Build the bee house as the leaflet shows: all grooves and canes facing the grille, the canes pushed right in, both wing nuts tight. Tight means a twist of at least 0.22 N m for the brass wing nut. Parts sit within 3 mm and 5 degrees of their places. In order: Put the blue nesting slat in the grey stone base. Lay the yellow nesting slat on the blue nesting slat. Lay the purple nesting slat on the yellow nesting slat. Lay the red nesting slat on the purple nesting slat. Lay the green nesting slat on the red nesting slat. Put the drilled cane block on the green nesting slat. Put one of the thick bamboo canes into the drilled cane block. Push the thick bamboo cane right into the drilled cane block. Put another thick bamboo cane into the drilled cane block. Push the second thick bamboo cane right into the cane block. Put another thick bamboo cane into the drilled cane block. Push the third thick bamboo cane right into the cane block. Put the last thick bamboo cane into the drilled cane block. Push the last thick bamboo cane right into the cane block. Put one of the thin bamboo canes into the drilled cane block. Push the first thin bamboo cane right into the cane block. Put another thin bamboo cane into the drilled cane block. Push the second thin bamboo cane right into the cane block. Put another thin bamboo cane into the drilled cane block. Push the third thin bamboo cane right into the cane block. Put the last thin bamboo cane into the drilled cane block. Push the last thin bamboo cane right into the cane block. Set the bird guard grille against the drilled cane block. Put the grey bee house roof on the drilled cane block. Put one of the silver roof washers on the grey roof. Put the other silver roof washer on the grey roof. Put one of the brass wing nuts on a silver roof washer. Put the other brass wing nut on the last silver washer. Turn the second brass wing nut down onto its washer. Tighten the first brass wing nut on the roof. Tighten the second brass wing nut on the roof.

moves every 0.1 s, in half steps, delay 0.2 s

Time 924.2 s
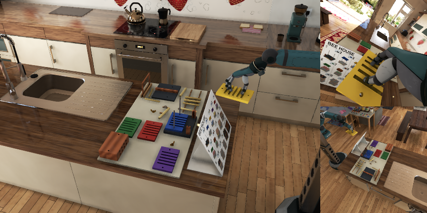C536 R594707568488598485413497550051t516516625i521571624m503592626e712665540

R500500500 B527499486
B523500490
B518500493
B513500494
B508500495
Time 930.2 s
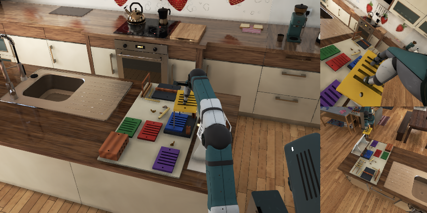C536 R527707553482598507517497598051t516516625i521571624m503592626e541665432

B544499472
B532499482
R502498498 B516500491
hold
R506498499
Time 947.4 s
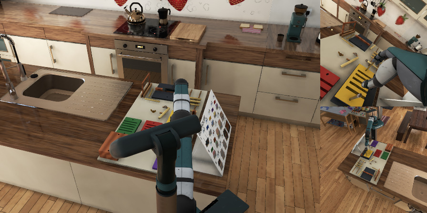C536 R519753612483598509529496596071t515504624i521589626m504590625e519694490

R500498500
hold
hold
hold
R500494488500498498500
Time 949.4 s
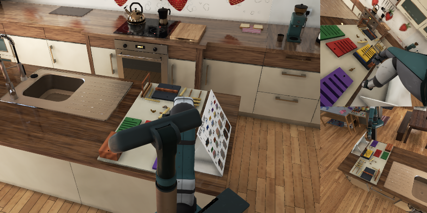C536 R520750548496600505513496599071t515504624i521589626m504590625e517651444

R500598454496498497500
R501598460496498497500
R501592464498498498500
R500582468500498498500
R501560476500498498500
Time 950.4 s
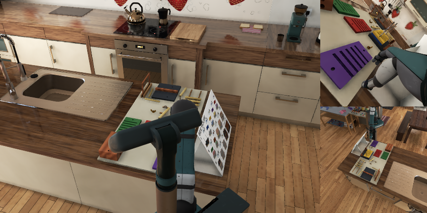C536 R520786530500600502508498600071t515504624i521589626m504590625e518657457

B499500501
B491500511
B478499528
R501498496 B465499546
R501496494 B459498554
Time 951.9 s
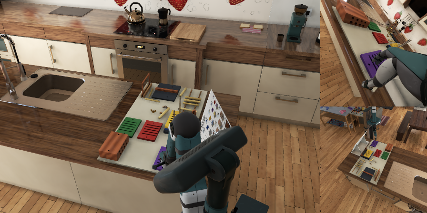C536 R500786509499600502480498598071t515504624i521589626m504590625e518657439

R500500502 B524500523
B538501538
R494502501 B548502549
B551502551
B545501545
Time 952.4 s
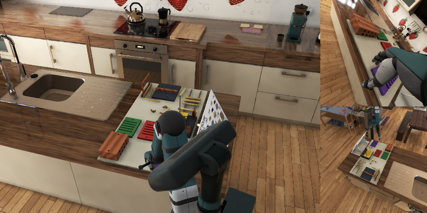C536 R481786509499600502471497596071t515504624i521589626m504590625e506657441

B533501534
R504498499500500500500 B518500519
R506498499 B510500499
B515500479
B527499461
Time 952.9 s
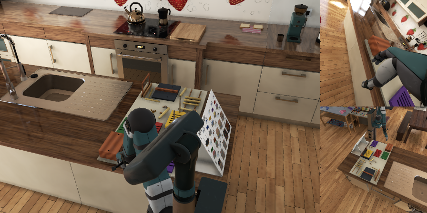C536 R446786509499600502457498590071t515504624i521589626m504590625e481657445

R494504503 B539498446
B546497438
R502500502 B547497437
B544497442
B537498453
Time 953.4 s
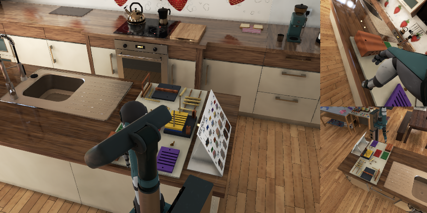C536 R449786525500600502472498596071t515504624i521589626m504590625e473657456

B525499468
R502498498 B511499485
R503498496
hold
hold
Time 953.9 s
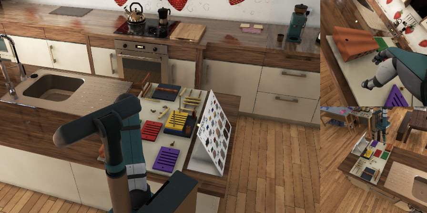C536 R453786540500600502487498599071t515504624i521589626m504590625e467657469

hold
hold
hold
R512500500500504500500 B500500500
R528500500500508500500
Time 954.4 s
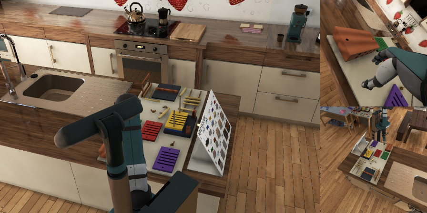C536 R454786540500600502486498599071t515504624i521589626m504590625e467657468

R555500497500514500500
R579500497500520500500
R598498495500524500500
R607498496500526500500
R614500495498528500500
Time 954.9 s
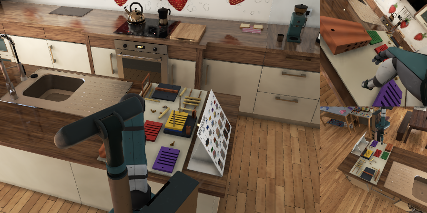C536 R467786539500600502499498600071t515504624i521589626m504590625e471657468

R616500495498528500500
R608498494500526498500
R598498495500522498500
R573500496500516498500
R549500497500510498500
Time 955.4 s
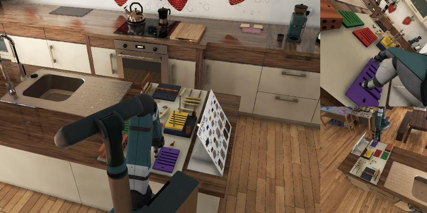C536 R494786538500600502523498597071t515504624i521589626m504590625e481656467

R525500497
R510500499500502500500
hold
hold
hold
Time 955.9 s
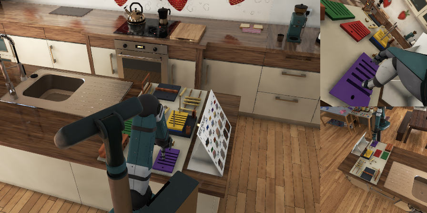C536 R502786538500600502530498595071t515504624i521589626m504590625e485657467

hold
R500510498
R500522498
R500532500
R500536500
R500532500
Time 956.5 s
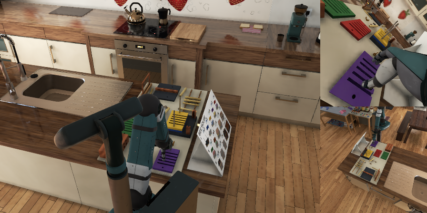C536 R503789537500600502530498595071t515504624i521589626m504590625e485658469

R500524500
R500512500
R500504498
Ri500501499
hold
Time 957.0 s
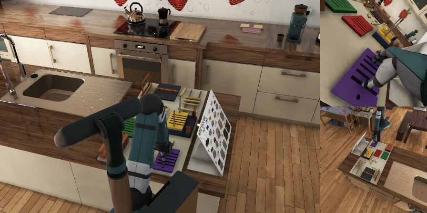C536 R503795537500600502530498595071t515504624i521589626m504590625e487662475

Rt500507500i500496500m500494500
Rt500512500i500487500m500488500
R500504500t500512500m500488500
Rt500507500i500497500m500498499
Rt501515499i500493500m500496499
Rt501523498i500489499m500494499
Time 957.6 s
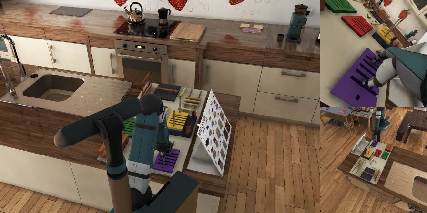C536 R503795537501600502530498595061t515508624i521583626m504586625e487662475

R498504500m500493499
hold
R500504500
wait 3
R500488500
R500472502
R501446510
R503420521
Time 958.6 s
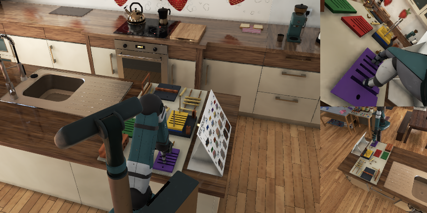C536 R503793538500600501530499595061t515509625i521584626m504587625e487661474

R506402529
R508396533
R509394536
R509394538
R510400548
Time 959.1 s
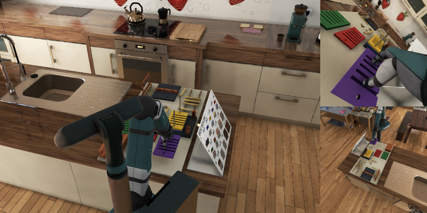C536 R504770544500600502530498595061t515509625i521584626m504587625e482653460

R514410560
R518430579
R522452594500500502500
R524476604
R526492608
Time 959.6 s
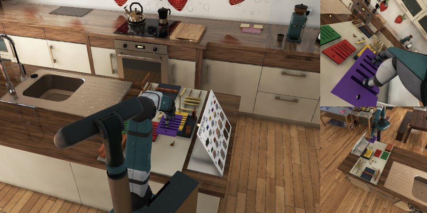C536 R508748558500600502530499596061t515509625i521584626m504587625e481652456

R526498608
R524502608
R524508608
R524514606
R523522600504502501500
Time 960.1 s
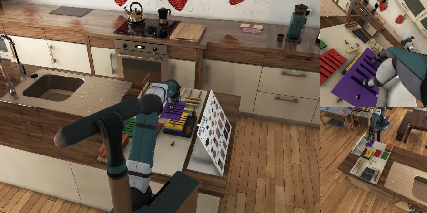C536 R515745589499600500529500596061t515509625i521584626m504587625e487664477

R520528588
R516524563
R509516538
R504506517
hold
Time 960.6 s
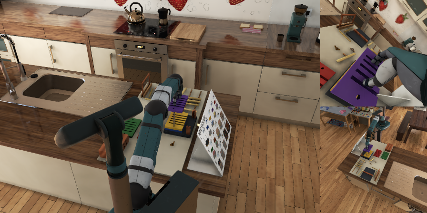C536 R520751611498600501530500595061t514509625i521584626m504587625e492685497

hold
hold
R504500501500502500500
R506500501500504502500
R506502499
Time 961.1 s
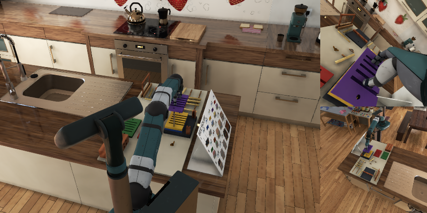C536 R520751613498600502530499595061t514509625i521584626m504587625e492688498

hold
hold
R498498500
hold
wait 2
R498498500
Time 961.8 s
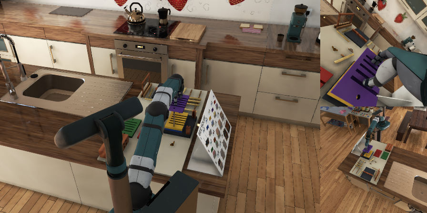C536 R521752613497600502532499595061t514509625i521584626m504587625e493689499

hold
hold
R500498500
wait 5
R500502500
R500512500e500514500
R500520500e500524500
R500516500e500520500
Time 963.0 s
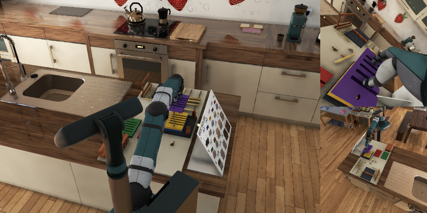C536 R521752613497600502532499595061t514509625i521584626m504587625e493689499

hold
hold
hold
hold
R500504500
R500512500e500514500
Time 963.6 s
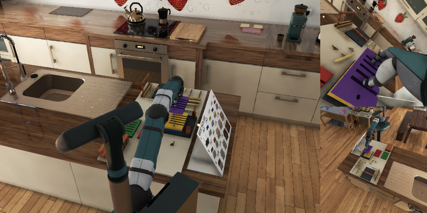C536 R521755613497600502532499595061t514509625i521584626m504587625e493692499

R500526500e500530500
R500540498e500540500
R500550498e500544500
R500552500e500546502
R500546500e500544502
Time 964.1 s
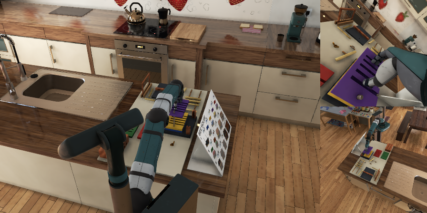C536 R521762613497600502532499595061t514509625i521584626m504587625e493698499

R500542500e500542500
R498542500e500542500
R498542500e500542500
R500540500e500542500
R500538498e500542500
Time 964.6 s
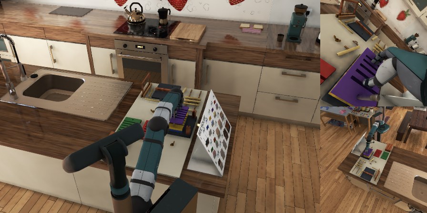C536 R521775613497600502532499595061t514509625i521584626m504587625e493710499

R500532498e500542498
R500520500e500532500
hold
hold
hold
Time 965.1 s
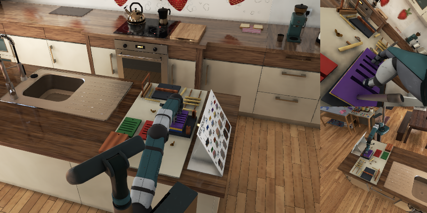C536 R521783613497600502532499595061t514509625i521584626m504587625e493720499

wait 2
Rt502516498i500492499m500495499
Rt501505500i500499500m500499500
Rt501496500i500505500m500503500
Rt501494500i500506500
Rt501493500i500506500m500503500
Rt500494500i500502500
hold
